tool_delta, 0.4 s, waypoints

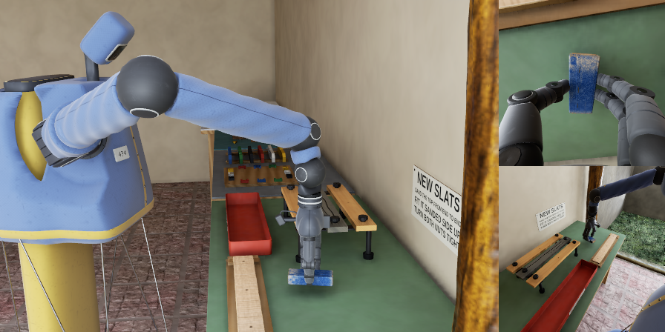R 139 590 1319, 0 100 1, 14 -1 99, 40, tips 0 -31 176, 15 32 178, -15 32 178. Base. Camera 650, -1 23 97, 100 3 0

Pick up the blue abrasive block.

R531521493500500466486t500539482i500467488m500467488 B500500500
